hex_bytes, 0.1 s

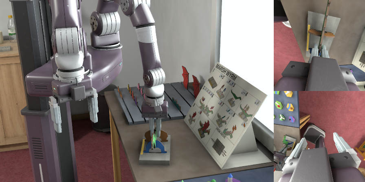R -181 431 931, 0 100 0, -85 0 -53, 94. L 44 654 1287, 0 100 0, 100 0 -10, 13. Base. Camera 719, -1 35 94, 100 4 0

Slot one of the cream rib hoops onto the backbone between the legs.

80080080080080080000080980475D800800800DBB800800800
